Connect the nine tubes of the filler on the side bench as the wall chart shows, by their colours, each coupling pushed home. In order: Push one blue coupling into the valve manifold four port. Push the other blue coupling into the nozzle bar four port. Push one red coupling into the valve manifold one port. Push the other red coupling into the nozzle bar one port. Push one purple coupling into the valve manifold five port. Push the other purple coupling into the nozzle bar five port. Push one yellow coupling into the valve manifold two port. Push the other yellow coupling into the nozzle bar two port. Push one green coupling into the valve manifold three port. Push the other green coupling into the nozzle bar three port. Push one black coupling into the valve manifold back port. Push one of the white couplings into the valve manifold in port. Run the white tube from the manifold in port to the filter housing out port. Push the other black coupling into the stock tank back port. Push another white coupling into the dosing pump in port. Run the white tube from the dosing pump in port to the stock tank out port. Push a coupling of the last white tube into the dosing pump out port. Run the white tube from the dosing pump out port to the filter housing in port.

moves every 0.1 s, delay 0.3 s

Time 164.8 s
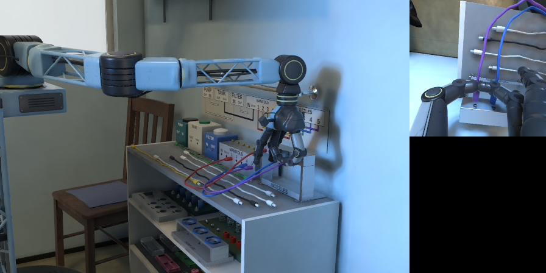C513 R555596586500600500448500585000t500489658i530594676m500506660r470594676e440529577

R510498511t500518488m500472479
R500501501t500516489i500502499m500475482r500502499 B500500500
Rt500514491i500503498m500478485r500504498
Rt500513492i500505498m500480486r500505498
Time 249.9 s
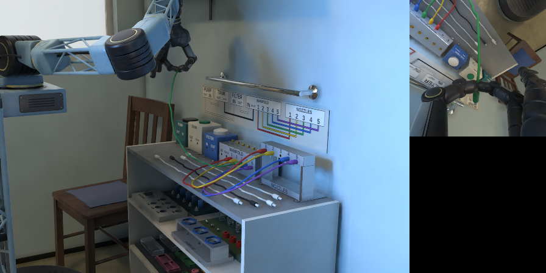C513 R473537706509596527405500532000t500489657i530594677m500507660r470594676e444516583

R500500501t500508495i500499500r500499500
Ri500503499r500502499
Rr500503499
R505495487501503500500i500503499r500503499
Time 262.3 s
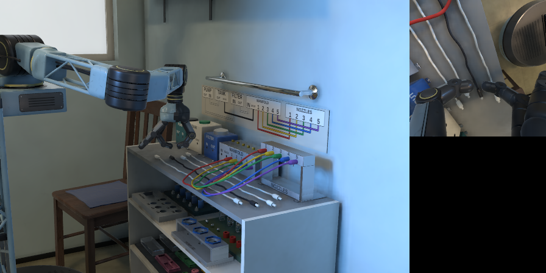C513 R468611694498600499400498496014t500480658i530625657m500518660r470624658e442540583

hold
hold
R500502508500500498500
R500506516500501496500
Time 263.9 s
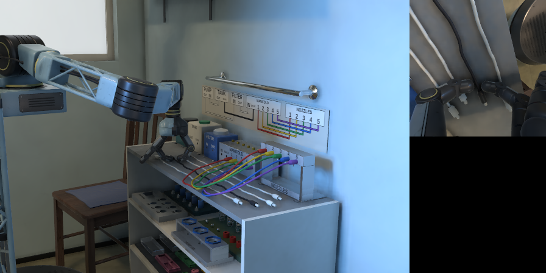C513 R468625704503600500400503498014t500480658i530625657m500517660r470624658e446548591

Rt500504500m500495500
Rt500504500m500495500
R500501499t500504499m500495500
Rt500505499m500495500
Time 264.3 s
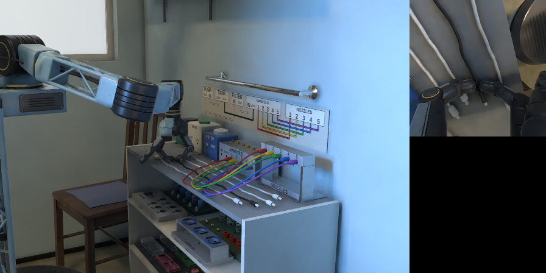C513 R468625704503600500400503498005t500484658i530625657m500513660r470624658e446548591

Rt500500499m500498499
R500501500t500507495i500498502m500488493r500499500
Rt500514490i500495505m500478485r500496503
Rt500520486i500491508m500471478r500493506
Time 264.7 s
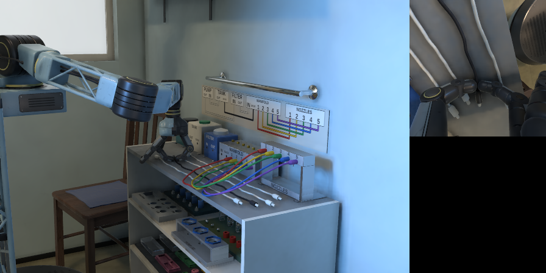C513 R468625704503600500400503498000t500486659i530625657m500510661r470624658e446548591

R500498500t500516490i500491507m500476484r500492506
R500489500i500492506m500478484r500492506
R500481500t500517489i500492506m500475482r500491506
R500485500t500519487i500492505m500472479r500492505
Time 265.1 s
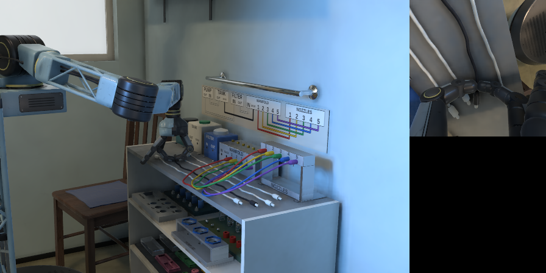C513 R468625704503600500400503498000t500487658i530620661m500508659r470618663e446548591

R500494500t500516489i500492505m500476483r500493505
R500499500t500517489m500475482r500492505
Ri500494503r500495503
R500498501t500518488m500474481r500500499
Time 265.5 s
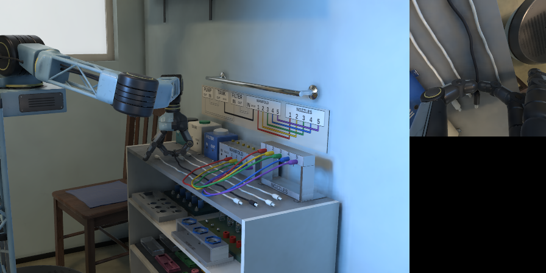C513 R468619704503600500400503498000t500488658i530610669m500508660r470609669e446545591

R498488505501502499500i500495502m500473480r500500499e501499501
R495475509502504499500i500495502r500498501e503494504
R492462513502506498500t500519487i500495502m500472479r500494503e506488506
R490453517503508497500i500496502r500494503e508483507
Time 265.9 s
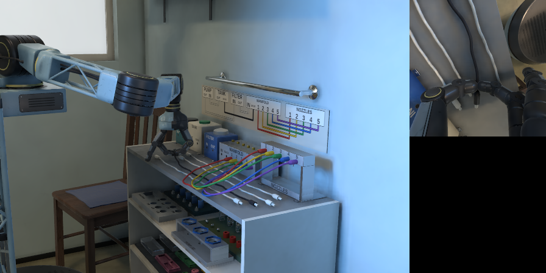C513 R468619704503600500400503498000t500488658i530602673m500508660r470602673e447544591

R489450519504508496500e509480509
R489449520505508495500m500471478r500497501e509479510
R490450521506507494500e509477513
R490450522506506493500e509478512
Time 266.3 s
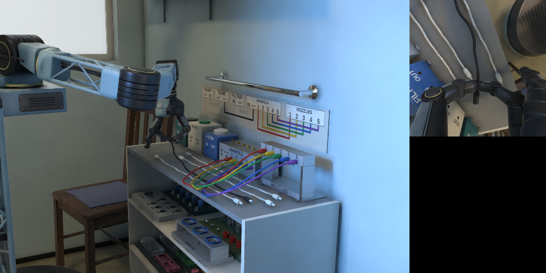C513 R465603710506600503400506507000t500488658i530596676m500508660r470598675e449540593

R491450522507506491500r500499500e509477514
R492450523509506489500e507475514
R492451524510506488500e508475514
R493451524510506487500e508476516
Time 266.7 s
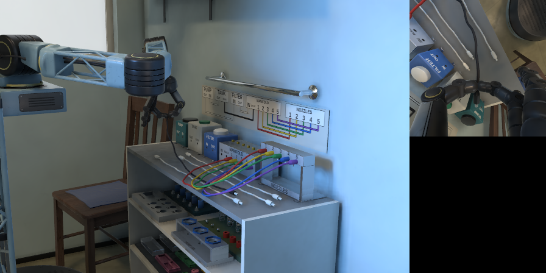C513 R461581719516598510403514519000t500488658i530595676m500508660r470595676e453530598

R493453524511505487500
R495451525512506487500
R495452523513507487500e506477518
R496451523513507488500e506480520
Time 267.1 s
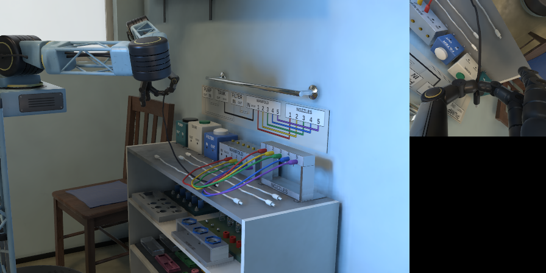C513 R458559729535591520409528531000t500488658i530595676m500508660r470594676e456519604

R497451522514508489500
R497451522516509490500
R498452521520511492500
R499453520523513493500e505491522
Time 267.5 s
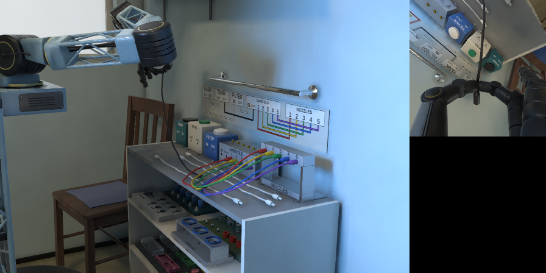C513 R457537740554578531419538546000t500488658i530595676m500508660r470594676e459508613

R500454519524514495500e506494524
R501456518523512497500e505496523
R502461514518509498500
R502466511513506499500
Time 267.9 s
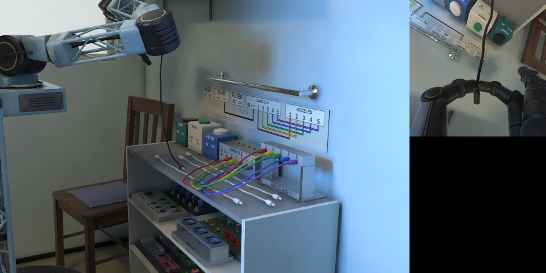C513 R457516749569560540434531568000t500488659i530595676m500509660r470594676e461501622

R502469509509504500500
R502472508507503500500
R502478506505502499500
R502483504503501499500
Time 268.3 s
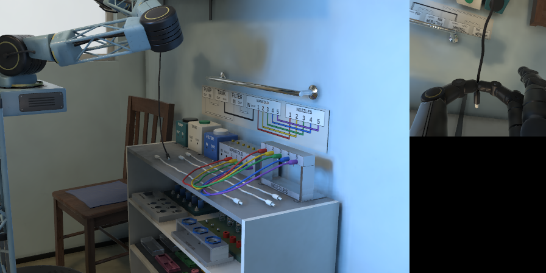C513 R457498755577546544445511583000t500488659i530595676m500509660r470594676e463498631

R501485503502501500500
R501487503
R501491502
R501494501501500500500
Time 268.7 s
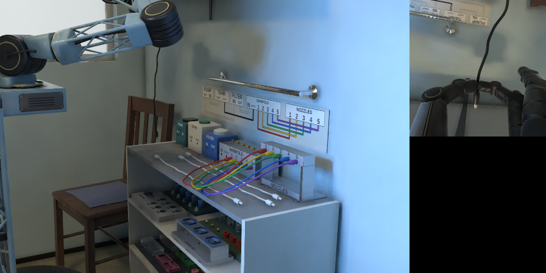C513 R458488758578543545448505585000t500488659i530595676m500509660r470594676e463494635

R501496500
R500498501
hold
hold
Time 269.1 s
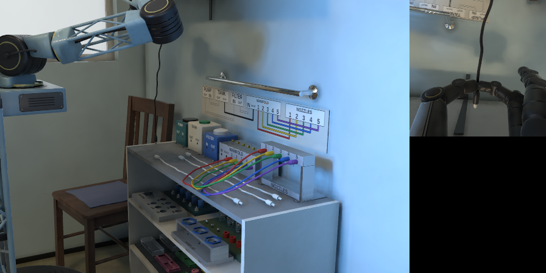C513 R459483759578543545449503586000t500488659i530595676m500509660r470594676e463492636

hold
hold
hold
R499500499
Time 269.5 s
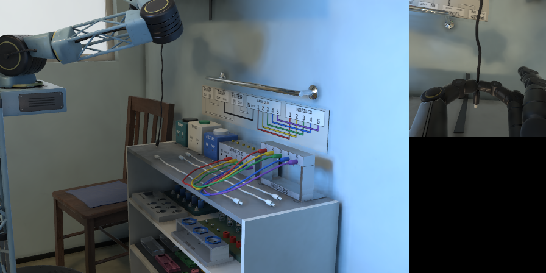C513 R459483759578543545449503586000t500488659i530595676m500509660r470594676e463492636

R493500493
R486501487
R482503478e492484477
R484509470498501503500e489481467
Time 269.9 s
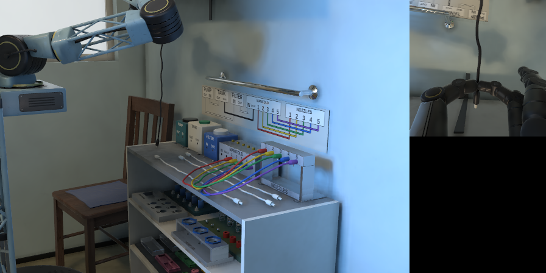C513 R459483759578542545449503586000t500488659i530595676m500509660r470594676e463492636

R494517462494501509500
R506526461491500516500
R514531461490500520500
R515532461489501520500e487508456
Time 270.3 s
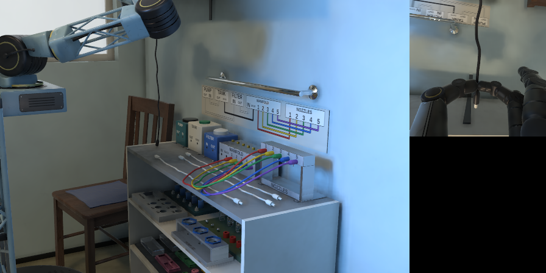C513 R452485750578544545449503586000t500488659i530595676m500509660r470594676e460487628

R517535462488501520500e475486444
R517536462489502520500t500520486e468475442
R517537462492503519500e466477447
R516538463494503517500e474495458
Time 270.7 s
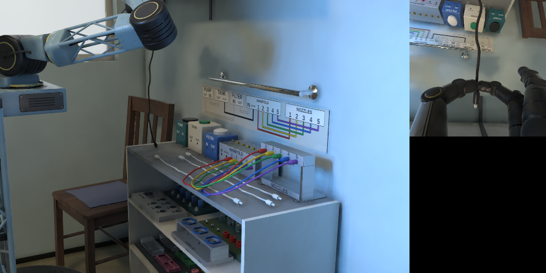C513 R455498733564567537449502586000t500488659i530595676m500509660r470594676e456495611

R516538463495505515500e486516470
R516540465495506514500e492525477
R516542466495506513500e493527481
R515542467495506512500e493528481
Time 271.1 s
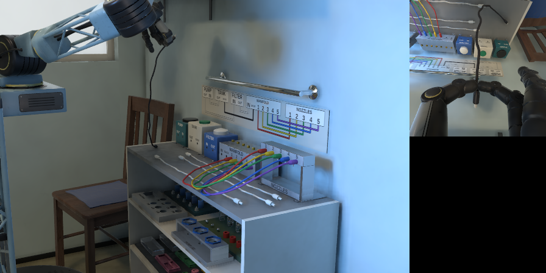C513 R462515716544586525452499588000t500488659i530595676m500509660r470594676e443488589

R516543468495505511500e493526484
R517543470495503510500e493525486
R517543471494501509500e494524488
R519544472494501509500e494521489
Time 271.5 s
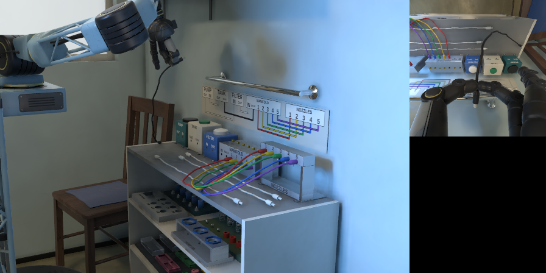C513 R468533701528595516460496592000t500488659i530595676m500509660r470594676e439500579

R520545475495500508500e495523491
R520545475495500507500e496524493
R520547478496500506500e498523496
R519549482496500504500
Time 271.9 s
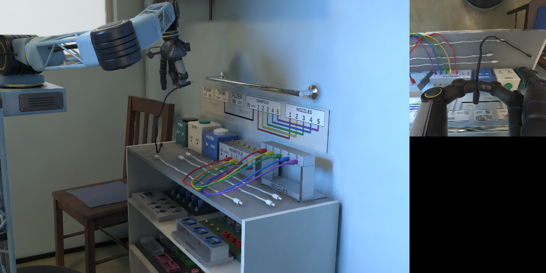C513 R475553687514599509463497593000t500488659i530595676m500509660r470594676e436511573

R518551487497499503500e500525501
R517552491498497502500e501528503
R518552495498494501500e503526506
R520551497498492501500e504525508
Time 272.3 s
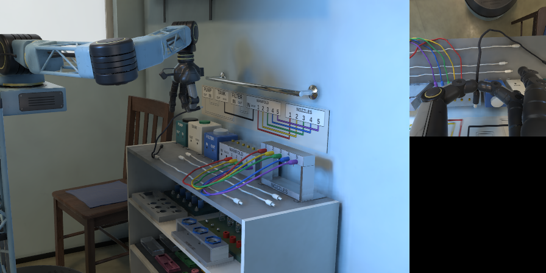C513 R483574677504600503463499593000t500488659i530595676m500509660r470594676e435521571

R522551499499492500500
R524549500500492499500
R521538501500494499500
R516525502500496499500e504514508
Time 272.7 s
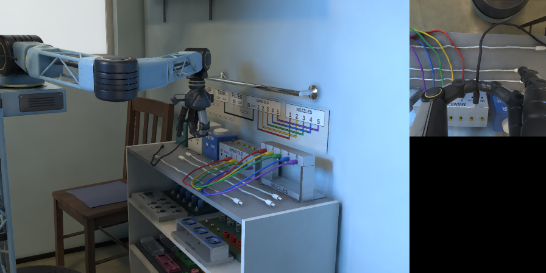C513 R491597674499600500456500590000t500488659i530595676m500509660r470594676e436533574

R510512502
hold
hold
hold
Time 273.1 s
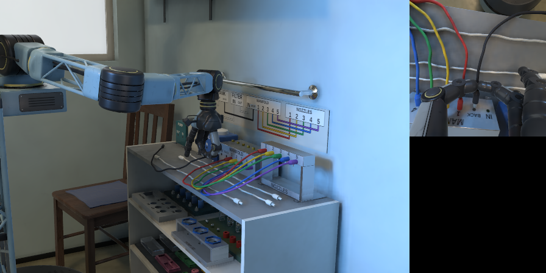C513 R500614674499600500448499585000t500488659i530595676m500509660r470594676e438541578

hold
hold
hold
hold
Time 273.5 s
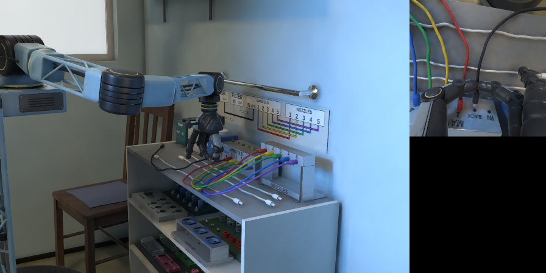C513 R501615674499600500447500585000t500488659i530595676m500509660r470594676e438541578

R500500501
hold
hold
hold
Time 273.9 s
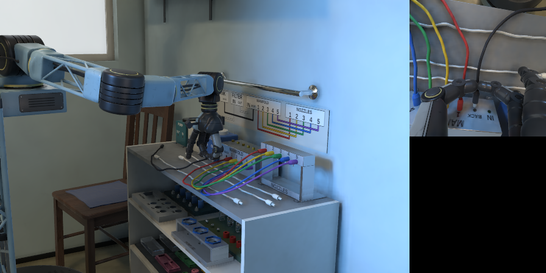C513 R501615674500600500448500585000t500488659i530595676m500509660r470594676e438541578

hold
hold
hold
hold
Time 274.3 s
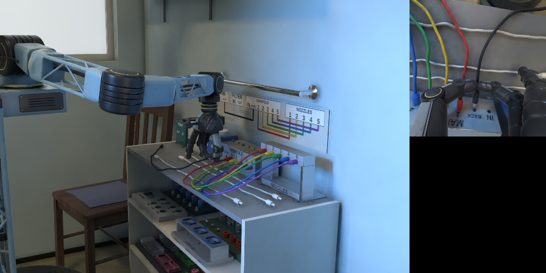C513 R501615674500600500448500585000t500488659i530595676m500509660r470594676e438541578

hold
hold
hold
hold
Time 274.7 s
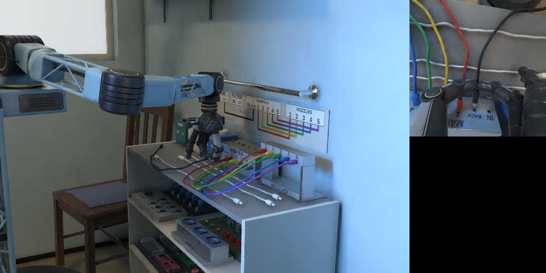C513 R501615674500600500448500585000t500488659i530595676m500509660r470594676e438541578

hold
hold
hold
hold
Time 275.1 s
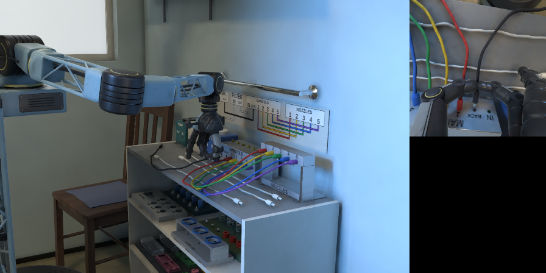C513 R501615674500600500448500585000t500488659i530595676m500509660r470594676e438541578

hold
hold
hold
hold
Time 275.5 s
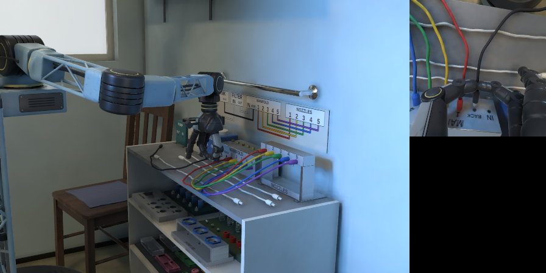C513 R501615674500600500448500585000t500488659i530595676m500509660r470594676e438541578

hold
hold
hold
hold
